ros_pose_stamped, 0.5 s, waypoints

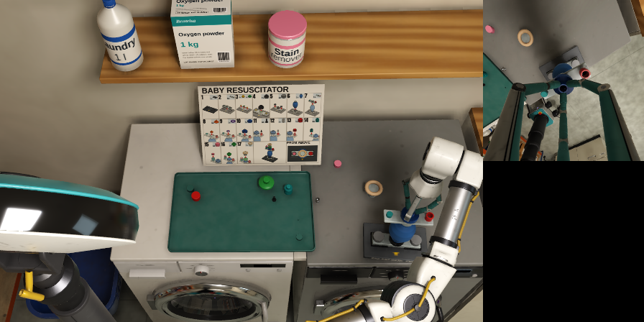R 489 -669 231, 0 0 -100, -89 -46 0, 16, tips 0 -14 198, 12 6 199, -14 7 198. Base. Camera -194 -260 1564, 54 5 -84, 4 -100 -4
pose: {position: {x: 0.4889, y: -0.6691, z: 0.2308}, orientation: {x: -0.853, y: 0.522, z: 0.000, w: 0.001}}
gripper: {position: 0.0163}
thumb: {thumb_x: 0.0000, thumb_y: -0.0141, thumb_z: 0.1983}
index: {index_x: 0.0124, index_y: 0.0065, index_z: 0.1989}
middle: {middle_x: -0.0136, middle_y: 0.0075, middle_z: 0.1981}
base: {forward: 0.0000, left: 0.0000, turn_left: 0.000}

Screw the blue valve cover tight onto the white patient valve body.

pose: {position: {x: 0.4862, y: -0.6701, z: 0.2300}, orientation: {x: -0.362, y: 0.932, z: 0.003, w: -0.002}}
gripper: {position: 0.0017}
thumb: {thumb_x: -0.0010, thumb_y: -0.0017, thumb_z: 0.1937}
index: {index_x: -0.0055, index_y: 0.0013, index_z: 0.1928}
middle: {middle_x: 0.0045, middle_y: -0.0035, middle_z: 0.1901}
base: {forward: -0.0001, left: 0.0004, turn_left: 0.000}
